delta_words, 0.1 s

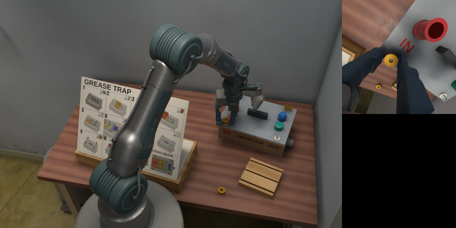R 171 1061 978, 0 100 0, 100 0 -4, 35. Base. Camera 1197, -4 72 69, 100 6 0

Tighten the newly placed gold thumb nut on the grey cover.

R left 3 up 1 away 9 ccw 31 B500500500
